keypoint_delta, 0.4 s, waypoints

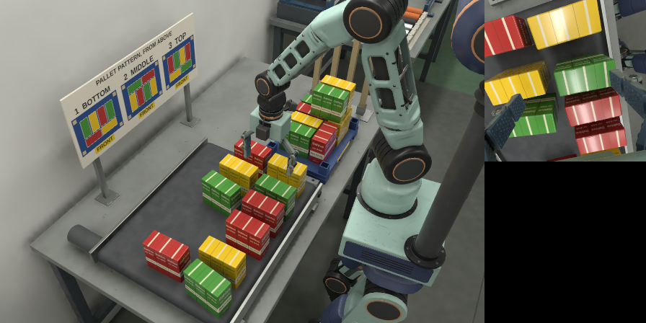R 77 900 940, 0 100 1, 85 0 -53, 128. Base. Camera 1065, 0 69 73, 100 0 0

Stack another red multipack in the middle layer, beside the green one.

R444527348499499498500499498 B500500500
